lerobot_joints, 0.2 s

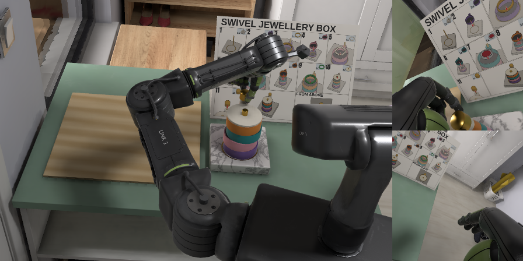R joints 125 45 -78 120 -85 100 -105, 382 -144 320, 0 0 -100, 100 0 0, 96, tips 15 -12 123, 21 106 124, 4 106 125, -13 107 122, -28 104 102. L joints 91 41 -74 93 53 -103 82, 575 250 175, 1 0 -100, -78 -62 -1, 12, tips 12 -28 124, 19 -66 125, 7 -44 64, -10 -42 57, -22 -41 51. Torso joints 319. Base. Camera -504 105 951, 74 19 -65, 30 -95 7
{"right_j1.pos": 125.5, "right_j2.pos": 45.1, "right_j3.pos": -77.9, "right_j4.pos": 119.8, "right_j5.pos": -85.5, "right_j6.pos": 100.1, "right_j7.pos": -105.1, "right_grip.pos": 100, "right_thumb_x.pos": 15.0, "right_thumb_y.pos": -12.0, "right_thumb_z.pos": 123.1, "right_index_x.pos": 21.1, "right_index_y.pos": 105.7, "right_index_z.pos": 124.2, "right_middle_x.pos": 3.9, "right_middle_y.pos": 106.3, "right_middle_z.pos": 125.3, "right_ring_x.pos": -12.5, "right_ring_y.pos": 106.7, "right_ring_z.pos": 121.6, "right_little_x.pos": -28.1, "right_little_y.pos": 104.4, "right_little_z.pos": 102.2, "left_j1.pos": 91.3, "left_j2.pos": 40.6, "left_j3.pos": -74.4, "left_j4.pos": 93.3, "left_j5.pos": 53.1, "left_j6.pos": -103.2, "left_j7.pos": 81.5, "left_grip.pos": 12, "left_thumb_x.pos": 12.4, "left_thumb_y.pos": -28.2, "left_thumb_z.pos": 123.8, "left_index_x.pos": 18.6, "left_index_y.pos": -66.3, "left_index_z.pos": 125.4, "left_middle_x.pos": 6.6, "left_middle_y.pos": -44.1, "left_middle_z.pos": 63.9, "left_ring_x.pos": -9.9, "left_ring_y.pos": -41.9, "left_ring_z.pos": 56.8, "left_little_x.pos": -22.3, "left_little_y.pos": -40.8, "left_little_z.pos": 51.2, "t1.pos": 318.6, "forward.pos": 0.0, "left.pos": 0.0, "turn_left.pos": 0.0}

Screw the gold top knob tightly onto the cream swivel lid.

{"right_j1.pos": 125.5, "right_j2.pos": 45.2, "right_j3.pos": -77.9, "right_j4.pos": 119.8, "right_j5.pos": -85.4, "right_j6.pos": 100.1, "right_j7.pos": -105.1, "right_grip.pos": 100, "right_thumb_x.pos": 14.9, "right_thumb_y.pos": -12.0, "right_thumb_z.pos": 123.1, "right_index_x.pos": 21.1, "right_index_y.pos": 105.6, "right_index_z.pos": 124.3, "right_middle_x.pos": 3.9, "right_middle_y.pos": 106.3, "right_middle_z.pos": 125.3, "right_ring_x.pos": -12.6, "right_ring_y.pos": 106.7, "right_ring_z.pos": 121.6, "right_little_x.pos": -28.2, "right_little_y.pos": 104.3, "right_little_z.pos": 102.2, "left_j1.pos": 91.3, "left_j2.pos": 40.6, "left_j3.pos": -74.4, "left_j4.pos": 93.2, "left_j5.pos": 53.2, "left_j6.pos": -103.3, "left_j7.pos": 81.4, "left_grip.pos": 0, "left_thumb_x.pos": 11.8, "left_thumb_y.pos": -32.5, "left_thumb_z.pos": 122.7, "left_index_x.pos": 18.5, "left_index_y.pos": -60.7, "left_index_z.pos": 123.6, "left_middle_x.pos": 6.6, "left_middle_y.pos": -43.9, "left_middle_z.pos": 63.7, "left_ring_x.pos": -10.0, "left_ring_y.pos": -41.7, "left_ring_z.pos": 56.6, "left_little_x.pos": -22.0, "left_little_y.pos": -40.6, "left_little_z.pos": 51.1, "t1.pos": 318.7, "forward.pos": -0.2, "left.pos": 0.0, "turn_left.pos": 0.0}
